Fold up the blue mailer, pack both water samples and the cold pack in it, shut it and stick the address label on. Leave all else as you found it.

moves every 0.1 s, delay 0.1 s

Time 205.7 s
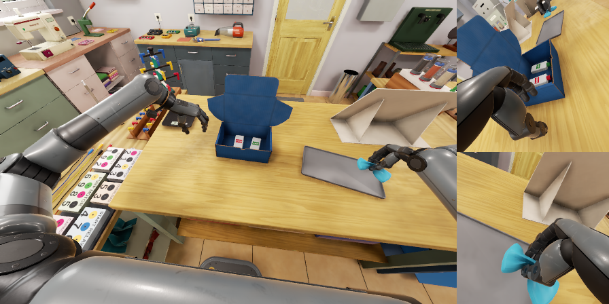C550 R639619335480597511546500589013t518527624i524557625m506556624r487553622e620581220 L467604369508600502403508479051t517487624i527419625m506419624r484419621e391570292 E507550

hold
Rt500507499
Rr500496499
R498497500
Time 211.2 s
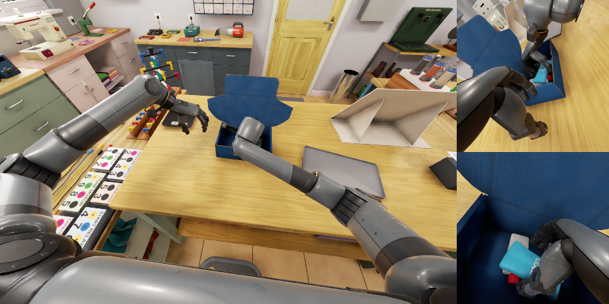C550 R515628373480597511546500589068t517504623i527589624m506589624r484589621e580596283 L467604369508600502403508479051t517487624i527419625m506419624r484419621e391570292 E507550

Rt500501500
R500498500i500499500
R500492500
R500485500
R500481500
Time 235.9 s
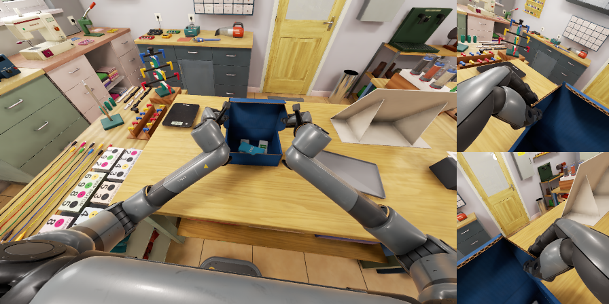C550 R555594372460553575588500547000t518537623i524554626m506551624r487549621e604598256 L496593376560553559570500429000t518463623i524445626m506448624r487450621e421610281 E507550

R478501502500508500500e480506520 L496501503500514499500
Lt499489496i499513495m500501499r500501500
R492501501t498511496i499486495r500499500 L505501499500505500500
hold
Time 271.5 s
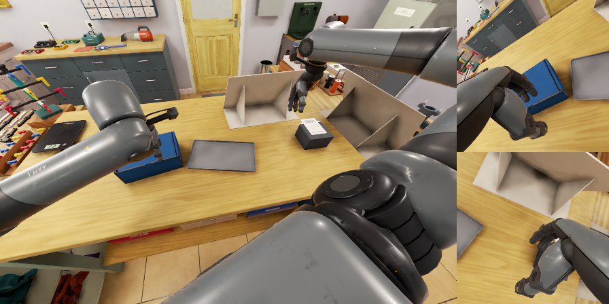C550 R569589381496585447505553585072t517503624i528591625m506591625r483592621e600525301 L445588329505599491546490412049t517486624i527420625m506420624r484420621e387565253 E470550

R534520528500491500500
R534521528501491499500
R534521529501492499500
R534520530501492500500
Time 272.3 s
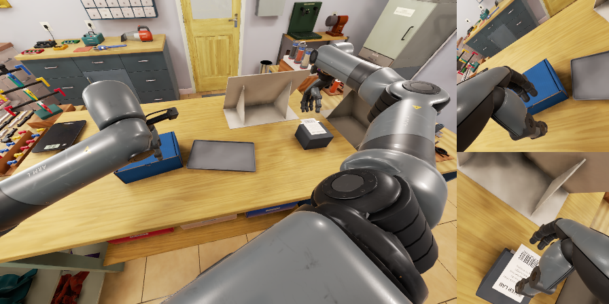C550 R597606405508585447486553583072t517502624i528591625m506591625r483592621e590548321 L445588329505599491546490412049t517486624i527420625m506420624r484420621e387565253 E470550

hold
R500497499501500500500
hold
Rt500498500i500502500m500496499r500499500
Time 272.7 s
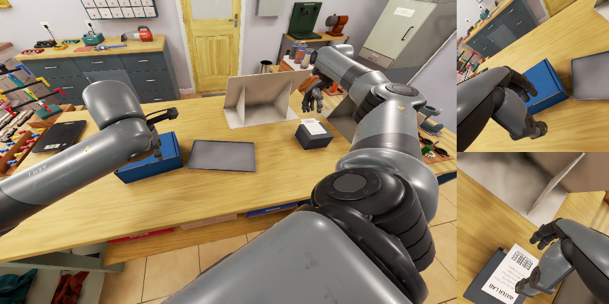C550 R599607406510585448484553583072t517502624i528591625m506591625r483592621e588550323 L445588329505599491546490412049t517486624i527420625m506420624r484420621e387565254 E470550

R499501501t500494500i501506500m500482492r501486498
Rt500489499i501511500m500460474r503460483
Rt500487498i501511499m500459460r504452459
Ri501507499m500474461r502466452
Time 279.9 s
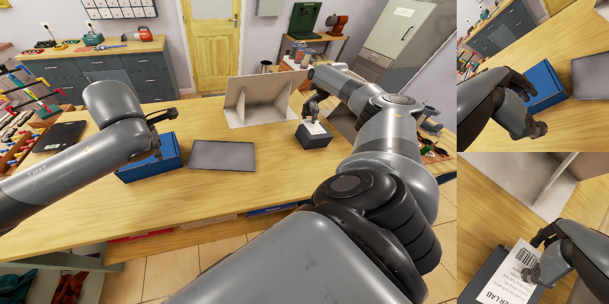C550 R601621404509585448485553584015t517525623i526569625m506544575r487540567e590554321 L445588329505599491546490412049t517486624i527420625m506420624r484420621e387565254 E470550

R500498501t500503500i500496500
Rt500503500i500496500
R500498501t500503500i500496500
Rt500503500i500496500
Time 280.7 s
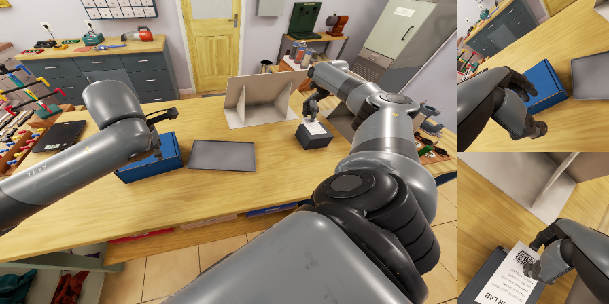C550 R600620405509585448485553583002t517533623i525559625m506544575r487540567e589554322 L445588329505599491546490412049t517486624i527420625m506420624r484420621e387565254 E470550

Rt500504500i500496500
R500496500t500504500i500496500
R500486497t500504500i500495500e506488496
R501474495t500504500i500495500
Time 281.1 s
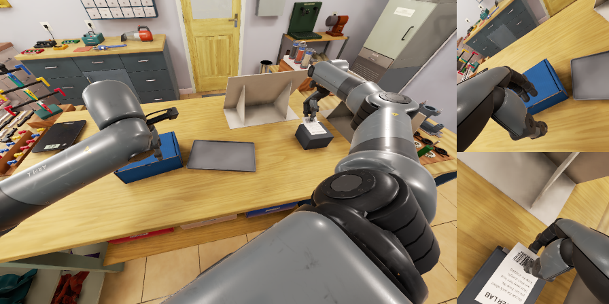C550 R600617404509585448485553583000t517537623i524555625m506544575r487540567e589553321 L445588329505599491546490412049t517486624i527420625m506420624r484420621e387565253 E470550

R501469492501500500500t500504500i500496500
R501468490
R501469489502500500500t500503499i499495498m500500499r500500499
R501469491503500501500t501507497i500491496m500500497r500500497
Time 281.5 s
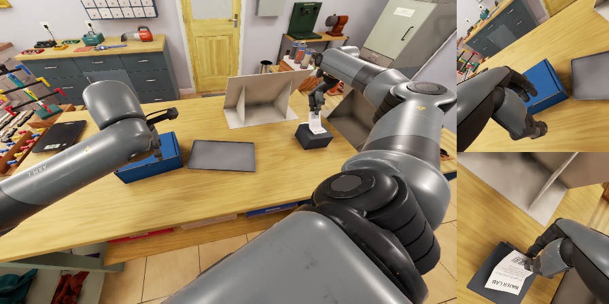C550 R601604401509586450485551585000t517540624i524552625m506544575r487540567e595544316 L445588329505599491546490412049t517486624i527420625m506420624r484420621e387565254 E470550

R501468493503500501500
R501469494503500501500t501508497m500500497r500500497
R500469495503500501500m500500497r500500497
R500471496503500501500m500500497r500500497
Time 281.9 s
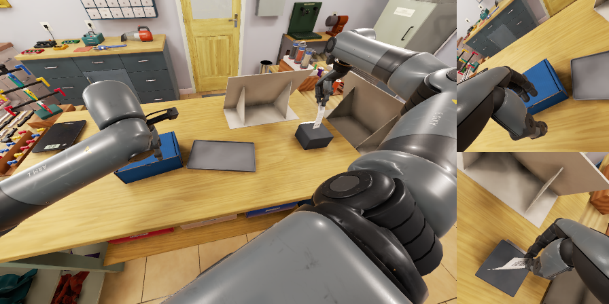C550 R602592398509588454485547587000t516540623i524551624m506544572r487540564e598537311 L445588329505599491546490412049t517486624i527420625m506420624r484420621e387565254 E470550

R500481497t502507498m500500497r500500497
hold
Rm500500497r500500497
hold
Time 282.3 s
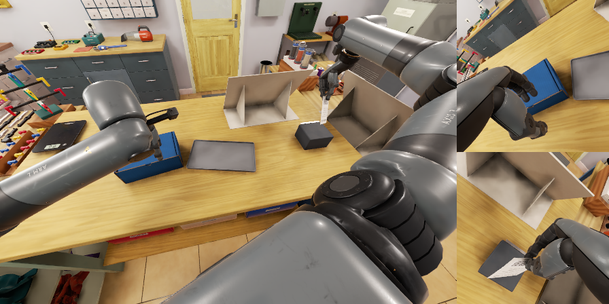C550 R602586398508589455484545588000t516541623i524551624m506544568r487540560e599533309 L445588329505599491546490412049t517486624i527420625m506420624r484420621e387565254 E470550

hold
Rm500500497r500501498
E508500
E532500
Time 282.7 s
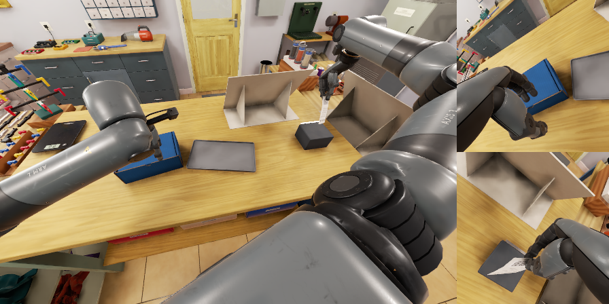C550 R603586397508589455485545588000t516541623i524551624m506544565r487541557e599533308 L446588329505599491546490412049t517486624i527420625m506420624r484420621e387565254 E470550

Rm500501499r500502499 E564500
E593500
E606500
E600500
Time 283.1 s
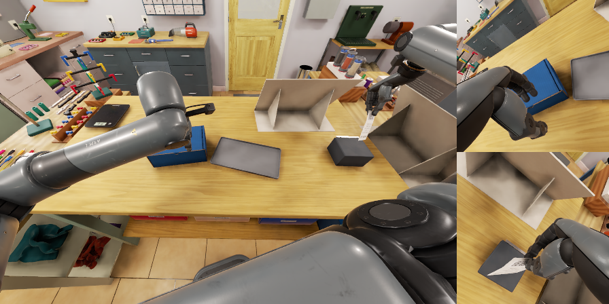C550 R651586354493589455514546588000t516541623i524551624m506545564r486543556e619533271 L480588341501599490515490402049t517486624i527420625m506420624r484420621e401565289 E489550

E573500
hold
hold
hold
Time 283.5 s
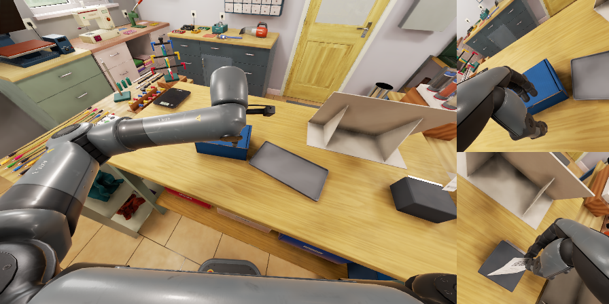C550 R676586313482589458535546582000t516541623i524551624m506545563r486543556e625533240 L508588342499599490490490401049t517486624i527420625m506420624r484420621e418565311 E504550

Rt502506498
Rt502505498
Rt502506498i500494498
hold
R488499504500495500500t502507498 L497500503500502500500t500506500i501494500m500494500r500495500
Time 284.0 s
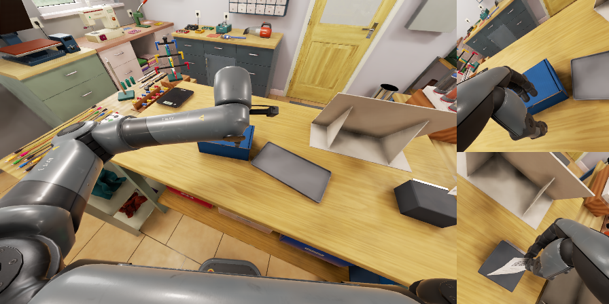C550 R677586312482589458536546582000t516540623i524551624m506545563r486543556e625533240 L508588342499599490489490401049t517486624i527420625m506420624r484420621e418565312 E504550

R467500512500486500500t502506498i500495498 L491500508499506500500t500511500i501489500m500489500r499489500
R451500517500479500500t502507498i499494498 L486501512499509500500t500511500m500489500
R444499518500477500500 L484501513499510499500
R445499518500477500500 L485500513499510499500i500498500
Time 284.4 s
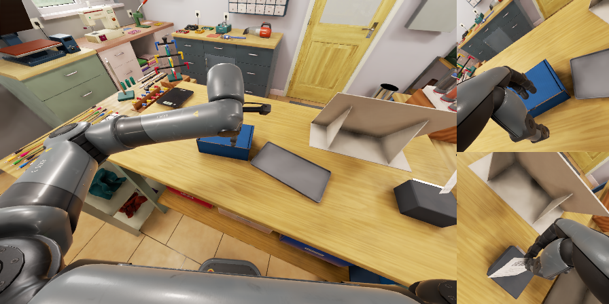C550 R662586317492589455517545588000t517540623i524551625m506545563r486543556e624529236 L505589346498599489480489403070t517496624i527410625m506410625r484410621e413564309 E504550

R446500518500477500500 L486501513499510500500
R448500518500478501500 L487501512499510500500
R448500517500478501500 L487500512499510500500
R447500517499477501500 L486500513499510500500
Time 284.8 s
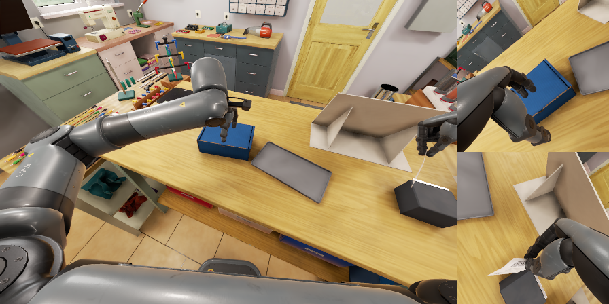C550 R639585325507589455487545588000t516540623i524551625m506545563r486543556e624530238 L499589351496599488465487407073t517498624i528409625m506408625r483409621e407564306 E504550

R446500518499477501500 L485501513500510500500
R447500518500477501500e502516520 L485501513500509500500
R447500517500477501500e500515523 L486501513499509500500
R448500517500478501500 L487500513499510499500
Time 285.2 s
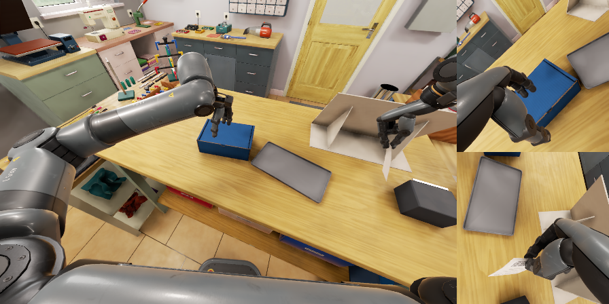C550 R619585332520589459461545580000t516540623i524551625m506545563r486543556e625536244 L493589356495599488454487412073t517498624i528409625m506408625r483409621e404563304 E504550

R447500517500478501500 L486500513499510499500
R447500517500478500500 L486500513499509500500
R446501517500477500500 L486501512499510500500
R447501517500477501500 L486501512499510500500
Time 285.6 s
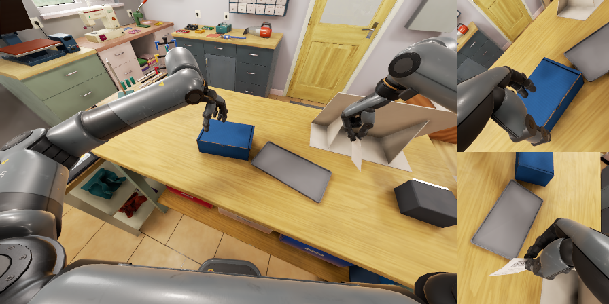C550 R597585339533589469436546562000t516540623i524551625m506545563r486543556e624544257 L487589362493599487441486420073t517498624i528409625m506408625r483409621e401563303 E504550

R447500517500477501500 L486501513499510500500
R447499516500477501500e480511538 L486500513499510500500
R448500516500477501500e476507539 L486500513499509500500
R448500516500477500500e473506538 L486500512499509500500
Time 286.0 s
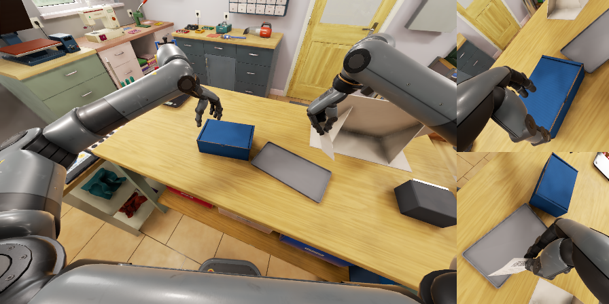C550 R574585347541589482419545537000t516540623i524551625m506545563r486543556e617551273 L482590368491599487430484431073t517498624i528409625m506408625r483409621e401562302 E504550

R448500516502478500500e472507534 L486501512499510500500
R448499516505478500500e472504530 L486500513499510500500
R449500515507477500500 L487500512499510500500
R449500514509476500500 L487500512499510499500
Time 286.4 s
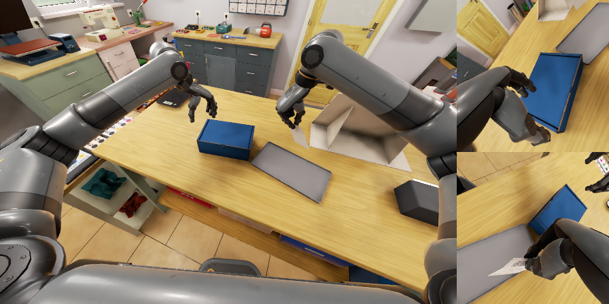C550 R549585356546589503411545505000t516540623i524551625m506545563r486543556e602553291 L475590374489598486419483443073t517498624i528409625m506408625r483409621e402561303 E504550

R449500514510476501500 L487500513499510499500
R449500515511476501500 L486501512499509500500
R449500515511476501500 L486500512500509500500
R450500515510476500500 L486501512500510500500
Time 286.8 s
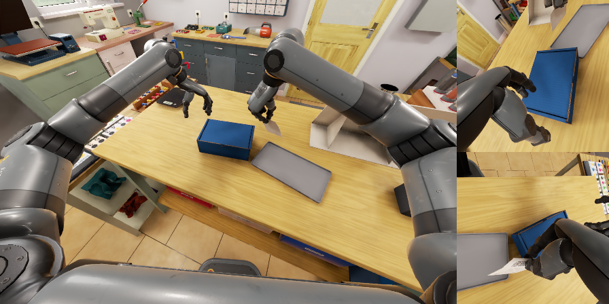C550 R526584363539586532414546480000t516540623i524551625m506545563r486543556e590555300 L469590380488598487412483456073t517498624i528409625m506408625r483409621e405560306 E504550

R451501515510477500500 L487501512499510500500
R450500516510476500500 L487500513499510500500
R450500516510476500500t503508498i499493498e469496511 L487500513499510500500
R462500512508482501500e477494508 L489500509499507500500
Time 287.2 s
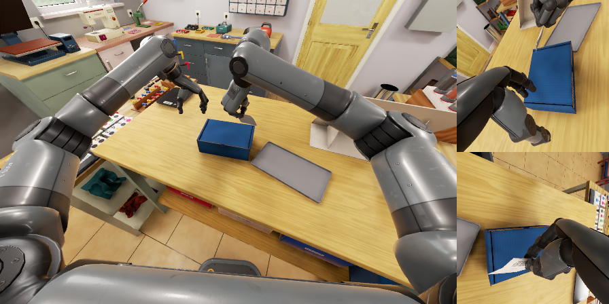C550 R507584370526581553423551461000t516540623i524551625m506545563r486543556e579554305 L464590385487598488407483469073t517498624i528409625m506408625r483409621e409559308 E504550

R482500505505491501500e491498503 L495500504500503500500
Re499502500
R502499499500500500500
L501500499500500501500
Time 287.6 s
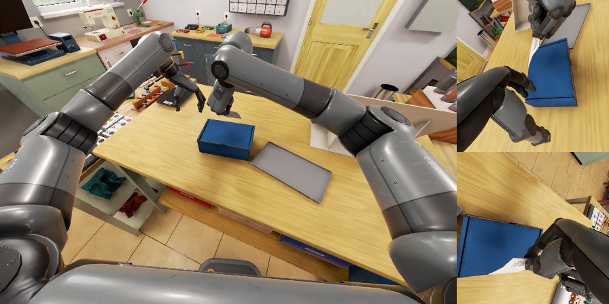C550 R496585373517576562431554452000t517540623i524551625m506545564r486543556e573554307 L461591387486598488405483475073t517498624i528409625m506408625r483409621e411558310 E504550

hold
hold
hold
R502507506 L506503501500501500500
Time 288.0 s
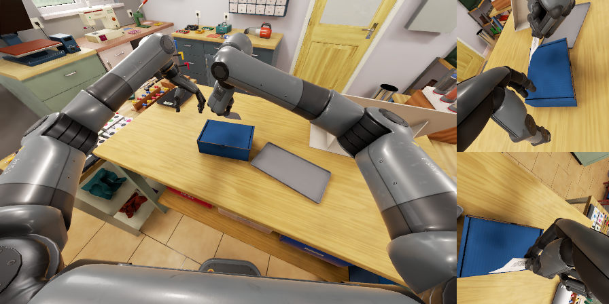C550 R496585373517577562431554452000t517540623i524551625m506545564r486543556e573554307 L461591387485598488405483475073t517498624i528409625m506408625r483409621e411558309 E504550

R504515512500499500500 L512507502500503500500
R505520515 L514510504500504500500
R504520513500499500500 L513511505500503500500
R501521505501499500500 L513510504500503500500
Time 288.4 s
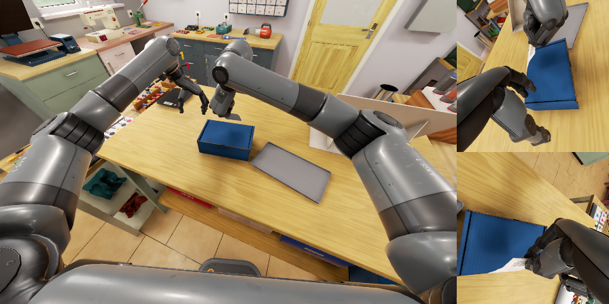C550 R497590378516577562431554452000t517540623i524551625m506545564r486543556e571556307 L465594388485598488404483478073t517498624i528409625m506408625r483409621e415559311 E504550

R499522496 L513509502500504500500
R498521489502499500500 L513508502501504500500
R498521487502500500500 L514509502501503500500
R497521488503500499500 L514510503500503500500
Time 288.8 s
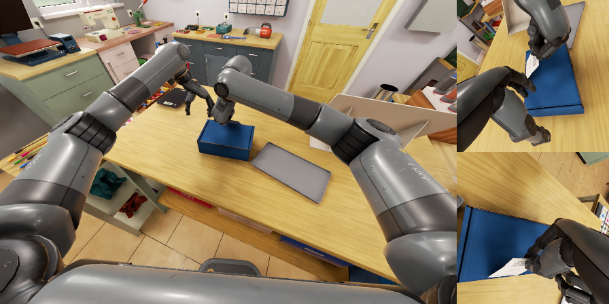C550 R497601377516575564432555452000t517540623i524551625m506545563r486543556e573562306 L471599390484598490403483484073t517498624i528409625m506408625r483409621e421560314 E504550

R498521489504500499500 L513510503500503500500
R498523490505500499500 L513509504500503500500
R498522492505500499500 L512508503500503500500
R499513495503500499500 L508505501500502500500
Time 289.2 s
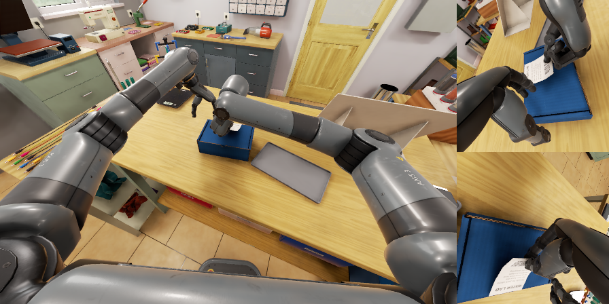C550 R496609373517572568432558455000t517540623i524551625m506545564r486543556e576566304 L476603391484598490402483488073t517498624i528409625m506408625r483409621e426561315 E504550

R500504498
hold
hold
hold
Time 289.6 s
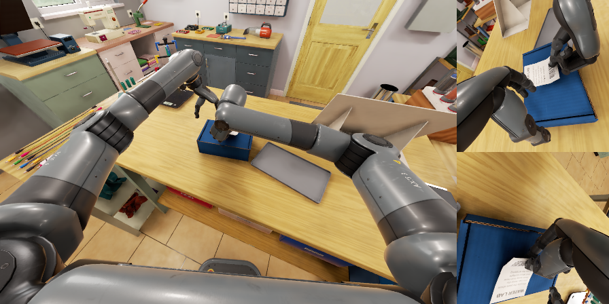C550 R496612372518570570433560457000t517540623i524551625m506545564r486543556e576568303 L478604391484598490402483490073t517498624i528409625m506408625r483409621e428561316 E504550

R500500497500499500500 L511503497500502500500
R500500494500498500500 L522506494500504500500
R500500493500497500500 L527508492500504500500
R500500493 L526507492500504500500
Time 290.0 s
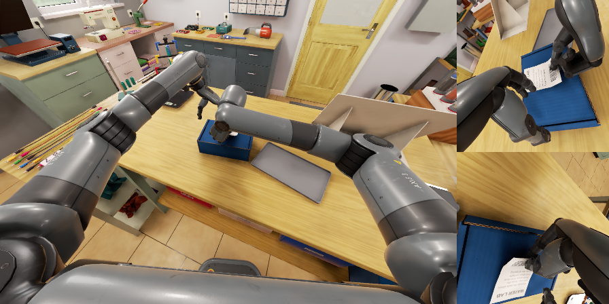C550 R496612370516570570434560456000t517540623i524551625m506545564r486543556e577568303 L483605390483598491402483492073t517498624i528409625m506408625r483409621e430562316 E504550

R499499493500498500500 L525507492500504500500
R499500494500498500500 L523507493500503500500
R499500496 L514505496500502500500
hold
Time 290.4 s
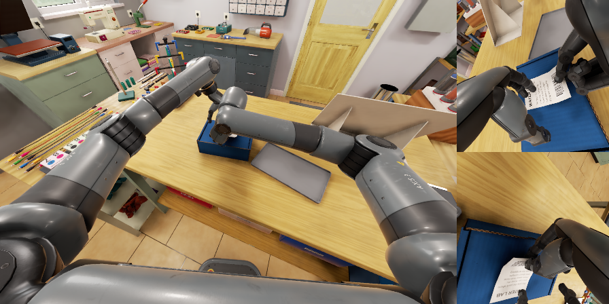C550 R495612367514570571435560453000t517540623i524551625m506545564r486543556e578569302 L494609386483598491402482498073t517498624i528409625m506408625r483409621e436564316 E504550

hold
hold
hold
L500505499
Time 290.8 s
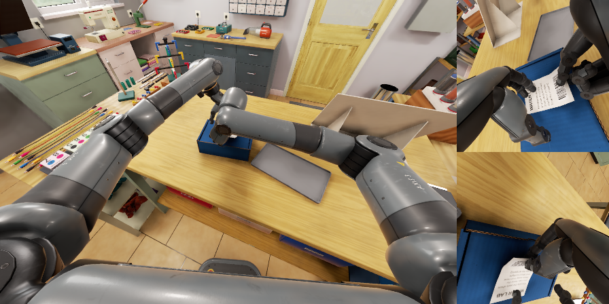C550 R495612367514570570435560453000t517540623i524551625m506545564r486543556e578569302 L495609387483598492402482499073t517498624i528409625m506408625r483409621e436564316 E504550

L501510499
L501513499
L500513499
L499512499e496504498
